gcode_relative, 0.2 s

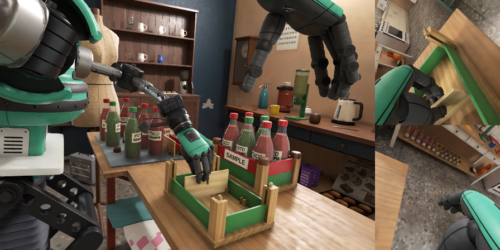R 354 -423 359, 0 1 -100, 94 -35 -1, 96, tips 15 -12 123, 21 106 124, 4 106 125, -13 107 122, -28 104 102. L 407 -114 86, 28 -2 -96, -8 100 -4, 2, tips 15 -38 124, 23 -55 125, 7 -55 125, -10 -43 56, -22 -41 51. Base. Camera 78 -663 368, 45 87 -21, 89 -45 6

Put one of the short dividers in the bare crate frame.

T2 G91 G1 X-0.2 Y0.9 Z-5.2 A0.0 B0.0 C0.0 S0.0
T2 M100 (thumb) -1.4 2.9 1.4
T2 M100 (index) 0.1 -1.5 1.1
